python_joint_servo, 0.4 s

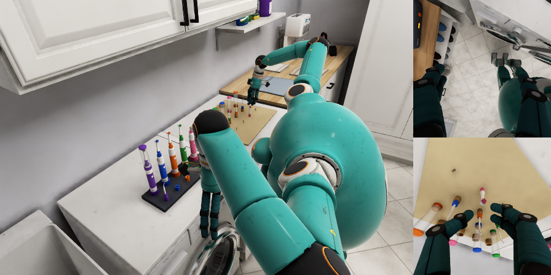R joints 79 128 -96 96 -55 56 41, 289 -635 113, 24 9 -97, -38 92 -1, 30, tips 0 -24 145, 12 23 146, -12 22 146. L joints 69 112 -20 136 -50 100 -34, 246 312 277, 0 1 -100, 0 -100 -1, 126, tips 0 75 145, 12 -74 147, -12 -74 147. Torso joints 466. Base. Camera 120 717 772, 27 -79 -55, -96 -27 -7
right.servo_j([1.383, 2.238, -1.676, 1.681, -0.957, 0.976, 0.718])
right.gripper.move(0.030)
right.move_thumb(0.000, -0.024, 0.145)
right.move_index(0.012, 0.023, 0.146)
right.move_middle(-0.012, 0.022, 0.146)
left.servo_j([1.208, 1.950, -0.346, 2.371, -0.867, 1.743, -0.596])
left.gripper.move(0.126)
left.move_thumb(0.000, 0.075, 0.145)
left.move_index(0.012, -0.074, 0.147)
left.move_middle(-0.012, -0.074, 0.147)
torso.move(0.466)
base.move(0.000, 0.000, 0.000)

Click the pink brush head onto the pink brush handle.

right.servo_j([1.412, 2.234, -1.707, 1.684, -0.973, 0.964, 0.726])
right.gripper.move(0.029)
right.move_index(0.012, 0.022, 0.146)
left.servo_j([1.210, 1.954, -0.344, 2.370, -0.864, 1.743, -0.597])
